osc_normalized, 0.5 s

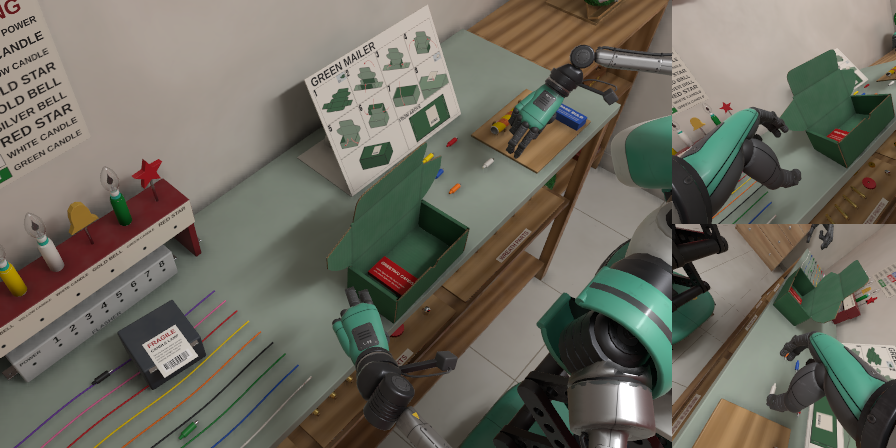R 459 -287 120, 18 1 -98, 3 100 1, 64, tips 15 7 125, 23 86 125, 6 86 125, -10 40 66, -21 39 60. L 385 340 170, 38 -43 -82, -79 30 -53, 62, tips 15 -8 124, 24 -85 126, 6 -85 125, -10 -40 66, -21 -39 60. Base. Camera 9 809 1142, 45 -46 -76, -72 -69 0

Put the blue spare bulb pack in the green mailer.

[0.035, -0.725, -0.074, -0.003, 0.024, -0.029, -0.34, 0.000, 0.000, 0.000, 0.000, 0.000, 0.000, 0.000, 0.000, 0.000, 0.000, 0.000, 0.000, 0.000, 0.000, 0.000, 0.000, 0.000, 0.000, 0.000, 0.000, 0.000, -0.30, 0.000, 0.000, 0.000, 0.000, 0.000, 0.000, 0.000, 0.000, 0.000, 0.000, 0.000, 0.000, 0.000, 0.000, 0.000, 0.000, 0.000, 0.000]
